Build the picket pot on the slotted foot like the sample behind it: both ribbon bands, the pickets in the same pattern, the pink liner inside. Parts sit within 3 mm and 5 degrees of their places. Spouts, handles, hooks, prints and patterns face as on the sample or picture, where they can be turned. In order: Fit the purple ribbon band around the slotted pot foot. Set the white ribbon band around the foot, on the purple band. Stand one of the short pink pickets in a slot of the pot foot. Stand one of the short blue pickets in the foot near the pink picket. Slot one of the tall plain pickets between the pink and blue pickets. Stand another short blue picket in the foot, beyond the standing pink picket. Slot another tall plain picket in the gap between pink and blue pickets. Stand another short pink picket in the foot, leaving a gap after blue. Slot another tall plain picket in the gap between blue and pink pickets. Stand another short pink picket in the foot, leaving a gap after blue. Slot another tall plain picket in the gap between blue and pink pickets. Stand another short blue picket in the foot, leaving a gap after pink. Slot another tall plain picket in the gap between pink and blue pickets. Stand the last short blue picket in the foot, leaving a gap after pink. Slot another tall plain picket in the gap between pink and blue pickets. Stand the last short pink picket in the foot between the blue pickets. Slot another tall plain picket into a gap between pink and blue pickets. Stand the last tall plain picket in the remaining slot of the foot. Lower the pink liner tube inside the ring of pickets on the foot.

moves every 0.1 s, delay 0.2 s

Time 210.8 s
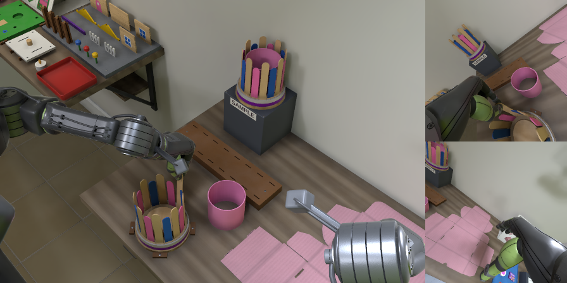C547 R554654329500600500571500571096t515488623i521606624m504606625r487607622l472604602e539649249 L481715424498600500437499422000t515462624i517450625m507455563r490458556l478458552e393672429

L491504491507499493500e490502500
L492503492506499495500
L496502497502500498500
hold
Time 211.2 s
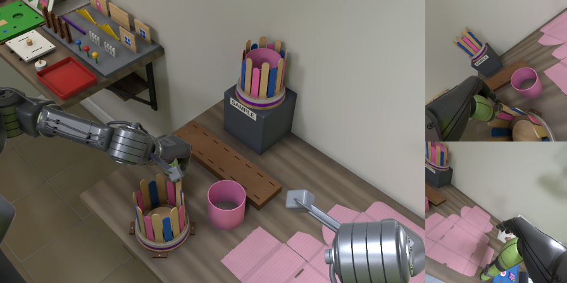C547 R554654329500600500571500571096t515488623i521606624m504606625r487607622l472604602e539649249 L479715422504600506438507422000t515462624i517450625m507455563r490458556l478458552e390672429

hold
L499505499
L499507499
L499511499
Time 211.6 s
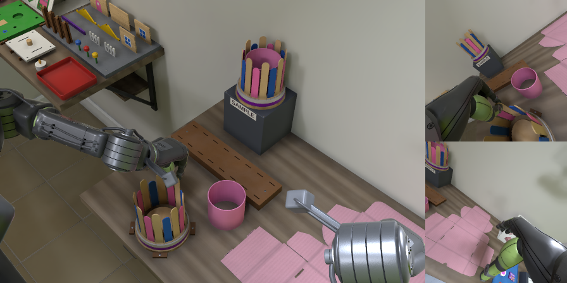C547 R554654329500600500571500571096t515488623i521606624m504606625r487607622l472604602e539649249 L478716421506600508438509422000t515461624i517450625m507455563r490458556l478458552e390673429

L499513499
L499511499
L500508500
Lt502490497i501508497r500499499l500500499
